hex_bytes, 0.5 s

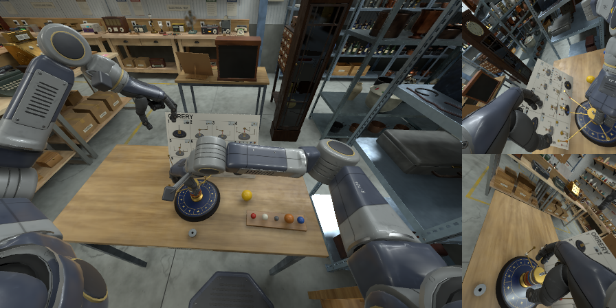R -145 446 273, 0 100 0, -83 0 56, 58, tips 15 10 125, 24 83 125, 6 83 125, -10 40 64, -21 39 59. L -220 282 409, -1 100 0, -80 0 -61, 58, tips 15 -10 125, 24 -83 125, 6 -84 126, -10 -40 66, -21 -39 60. Base. Camera 1483, 0 73 69, 100 0 0

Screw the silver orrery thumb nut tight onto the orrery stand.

A66649AAA81180837D64C8008008008008008008008008008017FF8237FC7FA81080080080080080080063A800800800800800800800800800800800800800800800800800800
